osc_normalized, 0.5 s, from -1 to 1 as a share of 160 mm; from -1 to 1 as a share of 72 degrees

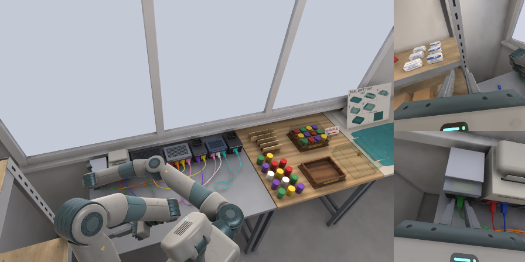R 842 -50 43, 45 -27 -86, -51 -86 0, 27. L 380 120 383, 58 68 -44, 74 -67 -5, 30. Base. Camera -119 228 1348, 45 -54 -71, -75 -66 3

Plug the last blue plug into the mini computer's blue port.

[-0.127, 0.063, 0.227, 0.006, 0.009, 0.076, 0.54, 0.000, 0.002, 0.000, 0.000, 0.000, 0.000, 0.53, 0.000, 0.000, 0.000]
